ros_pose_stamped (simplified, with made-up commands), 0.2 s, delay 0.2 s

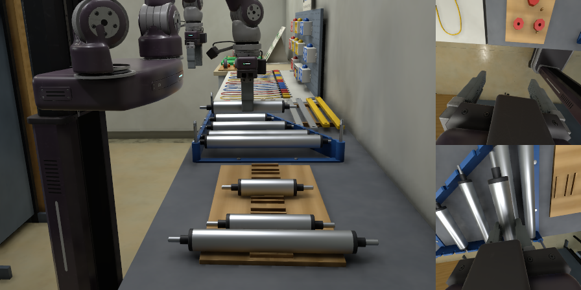R 343 7 118, 0 -1 -100, 12 -99 1, 31. L 68 547 170, 0 0 -100, 0 -100 0, 94. Base. Camera 489 -1042 325, -20 94 -28, 98 20 -3
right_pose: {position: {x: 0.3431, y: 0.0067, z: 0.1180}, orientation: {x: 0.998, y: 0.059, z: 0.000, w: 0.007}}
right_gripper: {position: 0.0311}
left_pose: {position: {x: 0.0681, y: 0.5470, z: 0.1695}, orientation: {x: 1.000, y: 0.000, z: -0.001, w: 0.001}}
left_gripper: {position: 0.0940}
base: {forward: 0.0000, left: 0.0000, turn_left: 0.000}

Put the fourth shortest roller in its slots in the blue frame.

right_pose: {position: {x: 0.3222, y: 0.1022, z: 0.0937}, orientation: {x: 0.998, y: 0.060, z: 0.001, w: 0.001}}
right_gripper: {position: 0.0002}
left_pose: {position: {x: 0.0678, y: 0.5471, z: 0.1695}, orientation: {x: 1.000, y: 0.000, z: 0.000, w: 0.001}}
base: {forward: -0.0001, left: 0.0000, turn_left: 0.000}
